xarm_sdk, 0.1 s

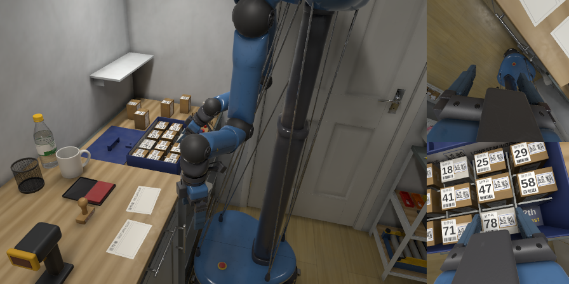R 353 -20 907, 58 0 -81, -1 -100 0, 78. L 160 510 1000, 0 0 -100, 56 -83 0, 94. Base. Camera 11 1117 1639, 14 -83 -53, -98 -21 6
right.set_servo_cartesian([352.7, -19.6, 906.5, 179.9, -35.8, -0.2])
right.set_gripper_position(701)
left.set_servo_cartesian([160.1, 510.1, 1000.3, -180.0, 0.2, 34.3])
left.set_gripper_position(850)
base.move(0.0, 0.0, 0.0)

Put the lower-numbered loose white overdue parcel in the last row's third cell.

right.set_servo_cartesian([352.4, -21.3, 929.4, 180.4, -35.7, -0.7])
left.set_servo_cartesian([160.2, 510.2, 1000.3, -180.0, 0.2, 34.3])
base.move(-0.1, 0.0, 0.0)
